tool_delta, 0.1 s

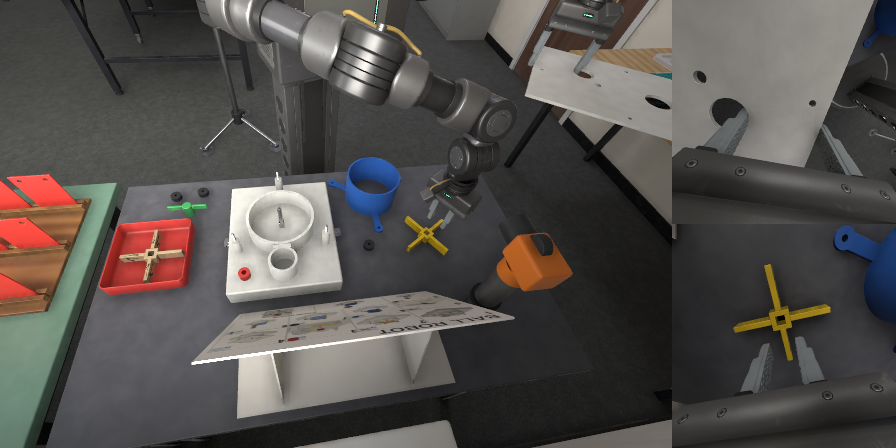R 287 604 458, 0 100 0, -66 0 75, 30. L 511 331 697, 0 100 0, -89 0 46, 82. Base. Camera 667, 4 81 58, 100 -5 0

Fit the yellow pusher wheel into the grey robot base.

R496501512501500501500 L500500498501501500490 B500500500
